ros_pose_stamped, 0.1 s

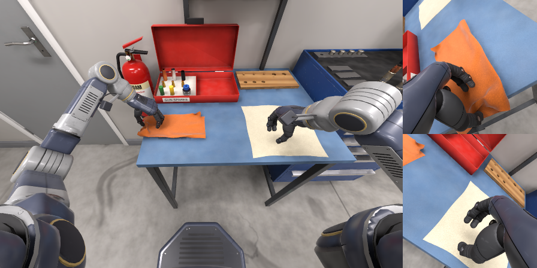R 405 -242 960, -1 0 -100, 99 12 -1, 35, tips 15 22 124, 24 72 125, 6 72 126, -10 40 66, -21 39 59. L 529 216 869, -1 11 -99, -3 99 11, 46, tips 15 -16 124, 24 -77 125, 6 -77 125, -10 -40 66, -21 -39 59. Base. Head 0 52. Camera 108 0 1340, 61 0 -79, 0 -100 0
right_pose: {position: {x: 0.4049, y: -0.2424, z: 0.9599}, orientation: {x: -0.662, y: -0.750, z: 0.003, w: 0.004}}
right_gripper: {position: 0.0349}
right_thumb: {thumb_x: 0.0153, thumb_y: 0.0220, thumb_z: 0.1242}
right_index: {index_x: 0.0239, index_y: 0.0721, index_z: 0.1251}
right_middle: {middle_x: 0.0061, middle_y: 0.0716, middle_z: 0.1257}
right_ring: {ring_x: -0.0101, ring_y: 0.0404, ring_z: 0.0659}
right_little: {little_x: -0.0215, little_y: 0.0389, little_z: 0.0594}
left_pose: {position: {x: 0.5290, y: 0.2162, z: 0.8686}, orientation: {x: 0.014, y: -0.998, z: -0.054, w: 0.003}}
left_gripper: {position: 0.0459}
left_thumb: {thumb_x: 0.0151, thumb_y: -0.0160, thumb_z: 0.1243}
left_index: {index_x: 0.0236, index_y: -0.0768, index_z: 0.1254}
left_middle: {middle_x: 0.0062, middle_y: -0.0769, middle_z: 0.1252}
left_ring: {ring_x: -0.0098, ring_y: -0.0402, ring_z: 0.0658}
left_little: {little_x: -0.0213, little_y: -0.0387, little_z: 0.0592}
base: {forward: 0.0000, left: 0.0000, turn_left: 0.000}
head: {pan: -0.001, tilt: 0.907}

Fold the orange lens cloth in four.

right_pose: {position: {x: 0.4049, y: -0.2426, z: 0.9599}, orientation: {x: -0.662, y: -0.750, z: 0.003, w: 0.004}}
right_thumb: {thumb_x: 0.0154, thumb_y: 0.0227, thumb_z: 0.1247}
right_index: {index_x: 0.0239, index_y: 0.0722, index_z: 0.1251}
right_middle: {middle_x: 0.0061, middle_y: 0.0717, middle_z: 0.1257}
right_ring: {ring_x: -0.0102, ring_y: 0.0406, ring_z: 0.0659}
right_little: {little_x: -0.0216, little_y: 0.0393, little_z: 0.0593}
left_pose: {position: {x: 0.5250, y: 0.2250, z: 0.8665}, orientation: {x: 0.018, y: -0.998, z: -0.054, w: 0.003}}
left_gripper: {position: 0.0461}
left_thumb: {thumb_x: 0.0153, thumb_y: -0.0154, thumb_z: 0.1244}
left_index: {index_x: 0.0236, index_y: -0.0778, index_z: 0.1255}
left_middle: {middle_x: 0.0062, middle_y: -0.0768, middle_z: 0.1252}
left_ring: {ring_x: -0.0099, ring_y: -0.0398, ring_z: 0.0659}
left_little: {little_x: -0.0210, little_y: -0.0388, little_z: 0.0592}
base: {forward: 0.0002, left: -0.0002, turn_left: 0.000}
